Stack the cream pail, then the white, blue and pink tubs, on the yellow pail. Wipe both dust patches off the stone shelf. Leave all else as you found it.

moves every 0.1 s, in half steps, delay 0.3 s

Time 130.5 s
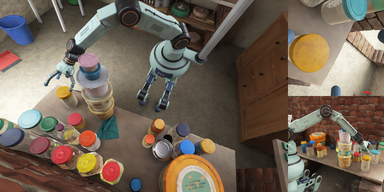C559 R391681369453573450412463529128t500428647i562536646m437536647e487581407

hold
hold
R490522487498500501500
R482544476
R479550476
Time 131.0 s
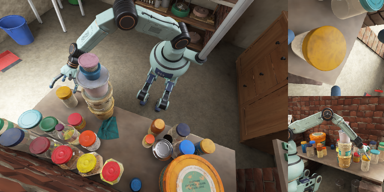C559 R392687371455575451411467531128t500428647i562536646m437536647e486584408

R481544479
R484536482
R487528487
R492516493
hold
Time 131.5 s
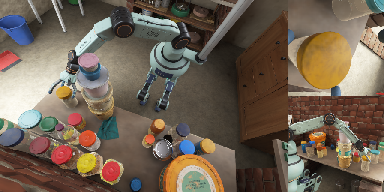C559 R387698365455574451411467532128t500428647i562536646m437536647e481597406

R500500500
hold
Rt500507500i494497500m505497500
Rt500513500i489494500m511494500
R499502498t500512500i489494500m511494500
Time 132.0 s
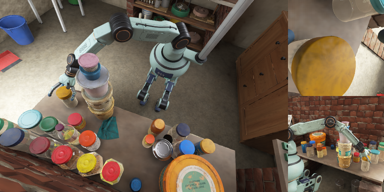C559 R386701364454574451411466532128t500428647i562536646m437536647e481599405

Ri489493500m510494500
R499502498t500503500i489493500m511494500
R499502498t500503500i489494500m500501500
R499504498t500495500i489494500m498502500
Rt500493500i490494500m497501500
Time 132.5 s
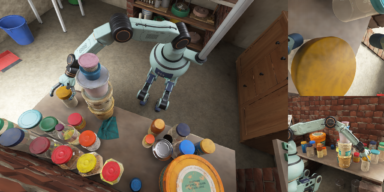C559 R386701364454574451411466532099t500441647i549528646m449529647e481600405

R500502500t500504500i495497500m507495500
R499502498t500521499i484490496m523486498
Rt500531496i473484489m535480492
R499502498t500529495i473484488m535479490
Ri476487489m533477490
